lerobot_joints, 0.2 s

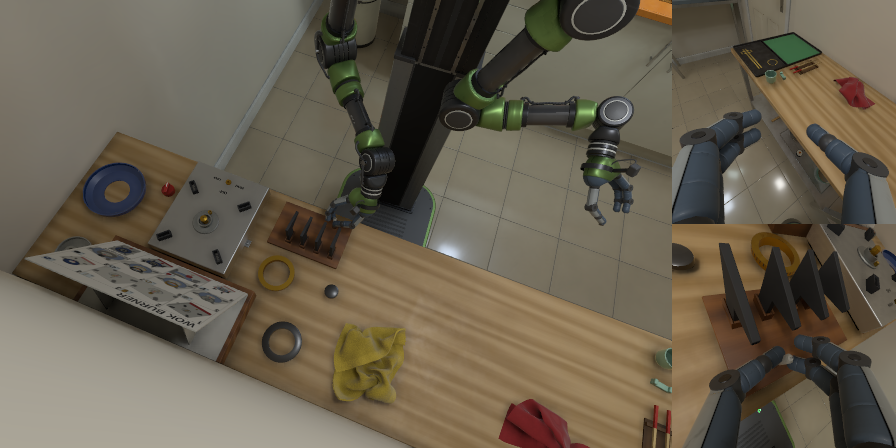R joints -39 -21 102 -22 -51 141, 387 -141 65, 44 -57 -70, -38 -82 43, 5, tips 0 -7 145, 12 19 147, -12 9 143. L joints 94 -26 137 65 -98 43, 240 518 309, 53 63 -57, 76 -65 0, 50, tips 0 34 145, 12 -33 147, -12 -33 147. Torso joints 814. Base. Camera 864 -29 1190, -38 -9 -92, -32 95 4
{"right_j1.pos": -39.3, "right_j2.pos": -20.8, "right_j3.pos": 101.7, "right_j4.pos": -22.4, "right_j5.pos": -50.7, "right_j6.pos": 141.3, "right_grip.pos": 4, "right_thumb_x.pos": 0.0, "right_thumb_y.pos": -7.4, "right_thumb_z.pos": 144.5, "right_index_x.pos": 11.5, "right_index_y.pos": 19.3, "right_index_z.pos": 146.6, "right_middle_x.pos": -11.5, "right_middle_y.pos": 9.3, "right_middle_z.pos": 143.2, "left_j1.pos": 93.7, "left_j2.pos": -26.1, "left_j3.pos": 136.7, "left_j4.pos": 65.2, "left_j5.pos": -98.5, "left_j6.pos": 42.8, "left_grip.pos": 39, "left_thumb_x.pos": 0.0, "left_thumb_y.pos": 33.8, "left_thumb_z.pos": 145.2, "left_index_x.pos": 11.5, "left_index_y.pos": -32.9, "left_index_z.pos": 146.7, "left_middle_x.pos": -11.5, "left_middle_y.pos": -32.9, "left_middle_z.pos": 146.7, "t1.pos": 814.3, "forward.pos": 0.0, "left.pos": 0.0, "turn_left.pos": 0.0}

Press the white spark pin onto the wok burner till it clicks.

{"right_j1.pos": -37.4, "right_j2.pos": -22.6, "right_j3.pos": 108.7, "right_j4.pos": -19.3, "right_j5.pos": -54.6, "right_j6.pos": 135.6, "right_grip.pos": 0, "right_thumb_x.pos": 0.0, "right_thumb_y.pos": 13.4, "right_thumb_z.pos": 133.0, "right_index_x.pos": 11.5, "right_index_y.pos": 19.6, "right_index_z.pos": 146.7, "right_middle_x.pos": -11.5, "right_middle_y.pos": -15.7, "right_middle_z.pos": 128.3, "left_j1.pos": 93.7, "left_j2.pos": -26.1, "left_j3.pos": 136.7, "left_j4.pos": 65.2, "left_j5.pos": -98.5, "left_j6.pos": 42.8, "left_grip.pos": 39, "left_thumb_x.pos": 0.0, "left_thumb_y.pos": 33.7, "left_thumb_z.pos": 145.3, "left_index_x.pos": 11.5, "left_index_y.pos": -32.5, "left_index_z.pos": 146.1, "left_middle_x.pos": -11.5, "left_middle_y.pos": -32.5, "left_middle_z.pos": 146.1, "t1.pos": 814.4, "forward.pos": 0.0, "left.pos": 0.1, "turn_left.pos": 0.0}
